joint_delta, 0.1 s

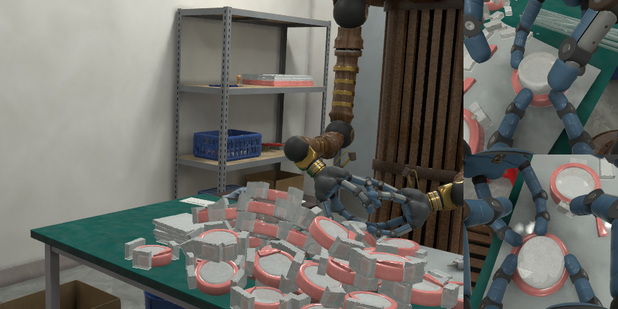R joints -18 0 5 95 51 -94 48, 474 71 80, -19 75 -63, 80 -26 -55, 103, tips 0 -61 179, 61 0 179, 0 62 179, -61 0 179. L joints 11 -29 1 105 75 -62 40, 450 85 64, 58 -74 -34, -41 -62 67, 151, tips 0 142 158, 140 0 160, 0 -29 178, -30 0 178. Torso joints 485. Camera 2014 884 520, -75 -65 -16, -66 75 4

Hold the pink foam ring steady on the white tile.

R500500500501500500502501t500497500i503500500m499502500r498501500 L500500500500500500500501t500500500i500500500m499499500r499499500
